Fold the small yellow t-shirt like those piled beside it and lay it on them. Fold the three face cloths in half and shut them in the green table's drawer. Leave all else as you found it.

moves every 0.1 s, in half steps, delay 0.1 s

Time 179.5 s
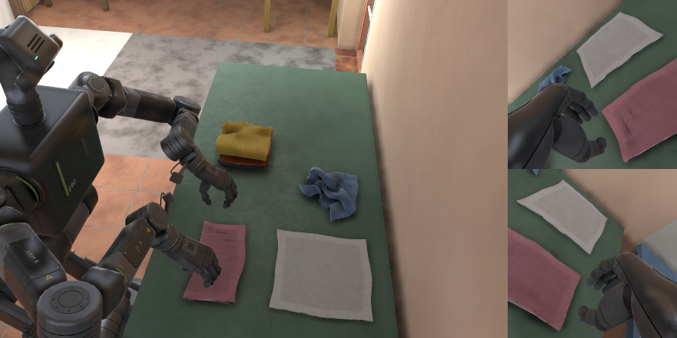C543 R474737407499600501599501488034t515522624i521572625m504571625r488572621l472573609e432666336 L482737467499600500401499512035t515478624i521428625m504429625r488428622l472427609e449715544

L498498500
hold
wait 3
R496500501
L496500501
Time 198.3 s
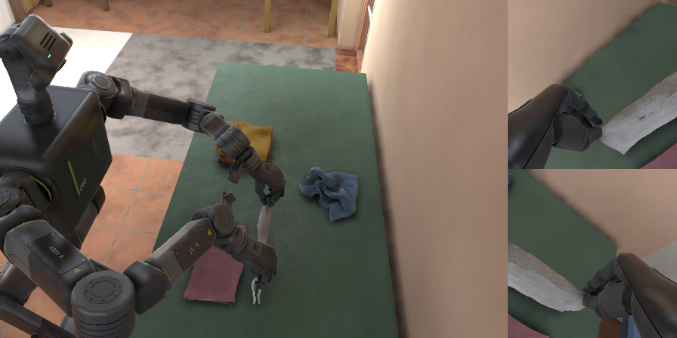C543 R510732403500600500599500488000t515539625i522553626m507552626r488547622l472549609e445665340 L518733462500600500401500512000t515461624i522447626m503450625r487454622l472451609e463710534

R481520502500502498500 L479520501499502498500
R474516504 L474516504
R470506505501500496500 L470506505499500496500
R466502506499500496500 L468502506
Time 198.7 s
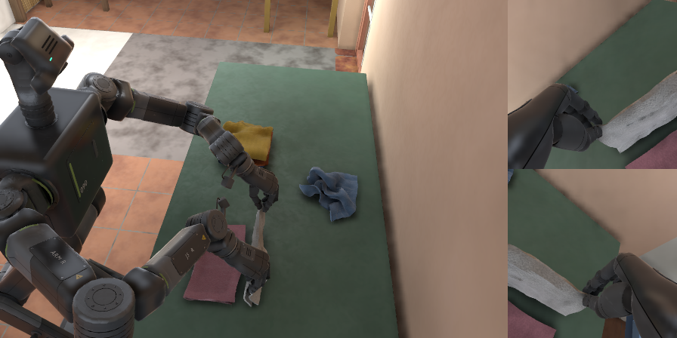C543 R506737403500600500599500487000t515539625i522553626m507552626r488547622l472549609e444669339 L514738463500600500401500513000t515461624i522447626m503450625r487454622l472451609e460714536

R464502504499500496500 L466500504499500496500
R466502504 L466502504
R466500504499500496500 L466502504501500496500
R468500504e497498497 L466502506501500496500
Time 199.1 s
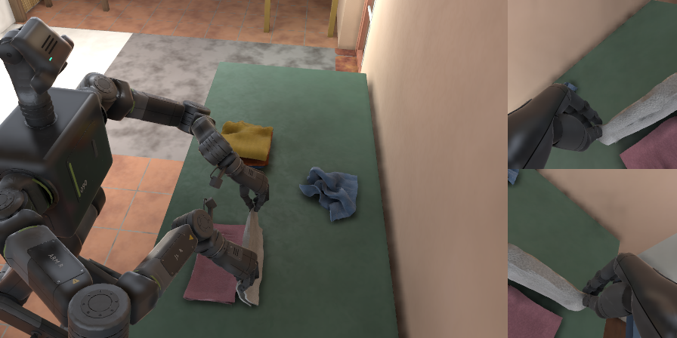C543 R499738404503600500599497487000t515539625i522553626m507552626r488547622l472549609e442670337 L507738464503600499401503513000t515461624i522447626m503450625r487454622l472451609e457716539

R466502504499500496500 L466502504
R464506504499500496500 L466504506499500496500
R462510505499500496500 L464510505499500494500
R462512505499500494500 L462514505499500494500
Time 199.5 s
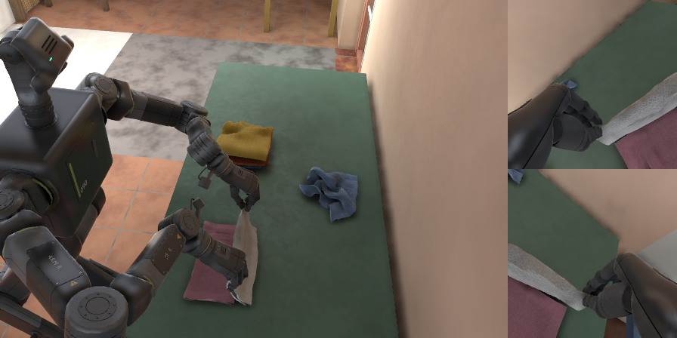C543 R493739405506600499599494487000t515539625i522553626m507553626r488547622l472549609e442671336 L501739465506600499401506513000t515461624i522447626m503450625r487454622l472451609e455717541

R462512505499500494500 L462512505499500494500
R462514505499500494500 L462512505499500494500
R462514505499500494500e500514500 L462514505499500494500e482506516
R464518505499500494500e501514502 L464518505499500494500e482508516
